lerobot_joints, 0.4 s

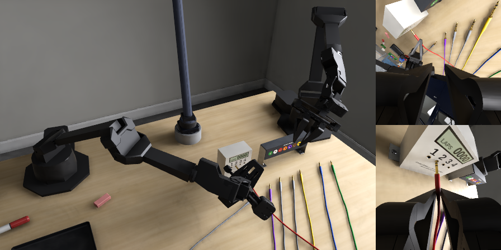R joints 50 62 36 56 85 21, 310 92 55, -63 53 -57, -9 68 73, 7. L joints 26 -25 138 45 38 -25, 307 253 161, 31 -63 -71, 45 76 -47, 20. Camera 926 -271 761, -78 23 -59, 28 96 0
{"right_j1.pos": 50.2, "right_j2.pos": 62.4, "right_j3.pos": 36.0, "right_j4.pos": 55.7, "right_j5.pos": 84.9, "right_j6.pos": 20.6, "right_grip.pos": 10, "left_j1.pos": 25.7, "left_j2.pos": -24.7, "left_j3.pos": 138.1, "left_j4.pos": 45.0, "left_j5.pos": 38.0, "left_j6.pos": -25.4, "left_grip.pos": 30}

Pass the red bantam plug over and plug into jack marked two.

{"right_j1.pos": 50.7, "right_j2.pos": 61.2, "right_j3.pos": 38.2, "right_j4.pos": 55.8, "right_j5.pos": 84.1, "right_j6.pos": 19.8, "right_grip.pos": 0, "left_j1.pos": 25.7, "left_j2.pos": -24.7, "left_j3.pos": 138.1, "left_j4.pos": 45.0, "left_j5.pos": 38.0, "left_j6.pos": -25.4, "left_grip.pos": 30}
